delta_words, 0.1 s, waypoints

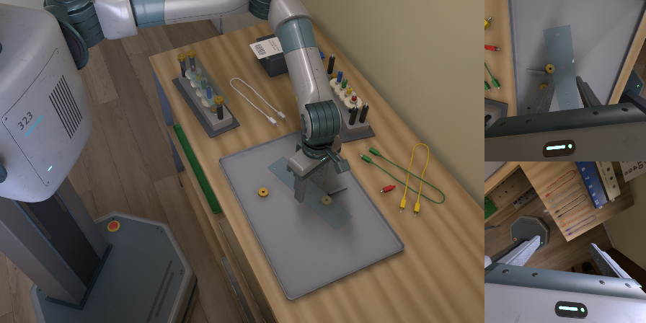R -312 562 38, 0 100 0, -26 0 -97, 128. L 148 942 607, 0 100 0, -76 0 -65, 56. Base. Camera 1789, -2 80 59, 100 2 0

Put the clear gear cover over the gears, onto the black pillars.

R right 0 tipaway 0 L right 26 up 36 away 66 ccw 29 close 10 B500500500
